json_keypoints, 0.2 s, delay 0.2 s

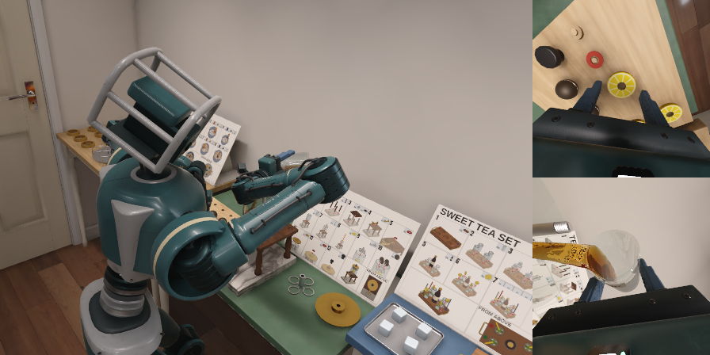R 473 71 405, 94 31 11, -15 10 98, 57. L 291 390 58, 0 -1 -100, -84 55 0, 67. Base. Camera -192 -808 907, 49 74 -45, 85 -52 7
{"right": {"points": [359.5, 33.9, 391.7, 478.5, 67.2, 367.3, 467.2, 74.7, 442.8]}, "left": {"points": [291.9, 390.9, 178.3, 255.2, 413.8, 58.3, 327.7, 366.4, 58.3]}, "base": [0.0, 0.0, 0.000]}

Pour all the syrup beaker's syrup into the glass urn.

{"right": {"points": [355.4, 37.3, 384.7, 475.6, 70.1, 386.2, 452.0, 85.3, 447.0]}}
